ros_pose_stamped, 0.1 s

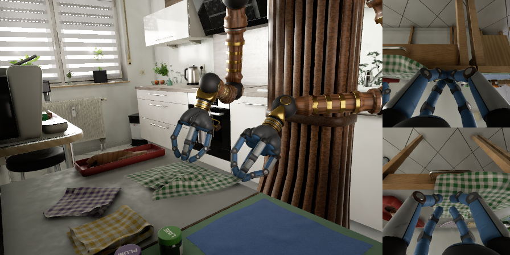R 494 -116 793, 47 0 -88, 63 70 33, 30, tips 0 -25 179, 24 0 179, 0 25 179, -25 0 179. L 450 113 778, 77 -1 -64, -45 70 -55, 6, tips 0 14 176, 10 2 175, -1 -11 176, -11 0 175. Base. Camera 1007 630 1100, -58 -79 -22, -80 60 -5
right_pose: {position: {x: 0.4937, y: -0.1159, z: 0.7927}, orientation: {x: 0.373, y: 0.896, z: 0.094, w: 0.224}}
right_gripper: {position: 0.0296}
right_thumb: {thumb_x: 0.0000, thumb_y: -0.0246, thumb_z: 0.1790}
right_index: {index_x: 0.0245, index_y: 0.0003, index_z: 0.1790}
right_middle: {middle_x: 0.0002, middle_y: 0.0246, middle_z: 0.1790}
right_ring: {ring_x: -0.0245, ring_y: -0.0002, ring_z: 0.1790}
left_pose: {position: {x: 0.4504, y: 0.1130, z: 0.7780}, orientation: {x: -0.347, y: 0.837, z: -0.165, w: 0.389}}
left_gripper: {position: 0.0056}
left_thumb: {thumb_x: 0.0000, thumb_y: 0.0137, thumb_z: 0.1763}
left_index: {index_x: 0.0103, index_y: 0.0021, index_z: 0.1753}
left_middle: {middle_x: -0.0015, middle_y: -0.0115, middle_z: 0.1757}
left_ring: {ring_x: -0.0112, ring_y: -0.0001, ring_z: 0.1754}
base: {forward: 0.0000, left: 0.0000, turn_left: 0.000}

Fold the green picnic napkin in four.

right_pose: {position: {x: 0.4937, y: -0.1164, z: 0.7911}, orientation: {x: 0.372, y: 0.896, z: 0.094, w: 0.224}}
right_gripper: {position: 0.0298}
right_thumb: {thumb_x: 0.0000, thumb_y: -0.0241, thumb_z: 0.1786}
right_index: {index_x: 0.0248, index_y: 0.0003, index_z: 0.1792}
right_middle: {middle_x: 0.0002, middle_y: 0.0251, middle_z: 0.1791}
right_ring: {ring_x: -0.0244, ring_y: -0.0002, ring_z: 0.1790}
left_gripper: {position: 0.0000}
left_thumb: {thumb_x: 0.0000, thumb_y: 0.0071, thumb_z: 0.1727}
left_index: {index_x: 0.0004, index_y: -0.0004, index_z: 0.1691}
left_middle: {middle_x: 0.0003, middle_y: -0.0002, middle_z: 0.1691}
left_ring: {ring_x: -0.0003, ring_y: 0.0000, ring_z: 0.1691}
base: {forward: -0.0001, left: 0.0000, turn_left: 0.000}
